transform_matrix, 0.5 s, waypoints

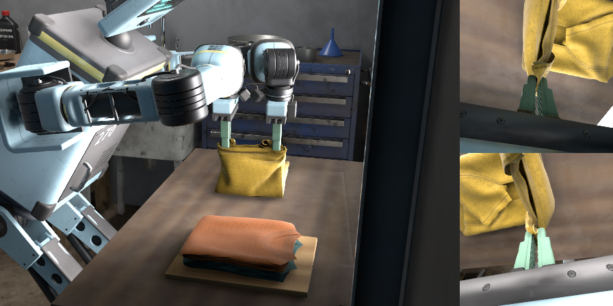R 410 21 138, 0 5 -100, 8 -100 -5, 6. L 539 33 138, -1 5 -100, -9 99 5, 5. Base. Camera 755 -1300 575, -23 92 -32, 97 25 1
right matrix: 0.997 0.081 -0.003 0.410 0.081 -0.995 0.054 0.021 0.001 -0.054 -0.999 0.138; gripper: 0.006
left matrix: -0.996 -0.089 -0.005 0.539 -0.089 0.995 0.054 0.033 0.001 0.054 -0.999 0.138; gripper: 0.005
base: 0.000 0.000 0.000

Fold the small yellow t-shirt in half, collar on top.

right matrix: 0.997 0.081 -0.003 0.410 0.081 -0.995 0.053 0.021 0.001 -0.053 -0.999 0.138; gripper: 0.007
left matrix: -0.996 -0.089 -0.006 0.538 -0.089 0.995 0.053 0.033 0.001 0.054 -0.999 0.138; gripper: 0.007
base: -0.007 0.081 -0.002
